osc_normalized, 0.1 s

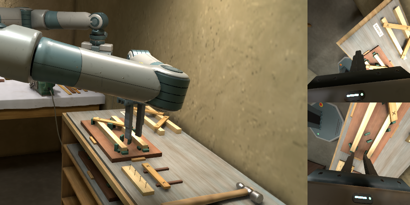R 572 -66 95, 0 0 -100, 98 21 0, 36. L 604 360 175, 0 0 -100, 83 -56 0, 0. Base. Camera -34 -1132 582, 51 81 -29, 85 -51 9

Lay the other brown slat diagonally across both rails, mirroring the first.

[-0.007, -0.145, 0.001, -0.001, -0.004, -0.069, 0.44, 0.000, 0.000, 0.000, 0.000, 0.000, 0.000, 1.00, 0.000, 0.000, 0.000]
